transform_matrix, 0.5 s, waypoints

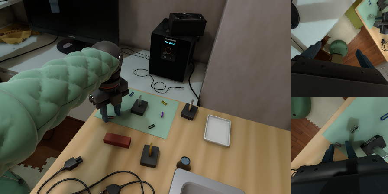R 755 -127 17, 1 -2 -100, 89 46 0, 36. L 630 120 292, 0 0 -100, 0 -100 0, 110. Camera 727 -604 516, 21 72 -66, 97 -23 5
right matrix: -0.462 0.887 0.013 0.755 0.886 0.462 -0.018 -0.127 -0.022 0.004 -1.000 0.017; gripper: 0.036
left matrix: 1.000 0.000 -0.002 0.630 0.000 -1.000 0.002 0.120 -0.002 -0.002 -1.000 0.292; gripper: 0.110

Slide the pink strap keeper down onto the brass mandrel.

right matrix: -0.963 0.268 0.003 0.756 0.268 0.963 -0.002 -0.129 -0.004 -0.001 -1.000 0.015
left matrix: 1.000 0.000 -0.001 0.630 0.000 -1.000 0.003 0.121 -0.001 -0.003 -1.000 0.292
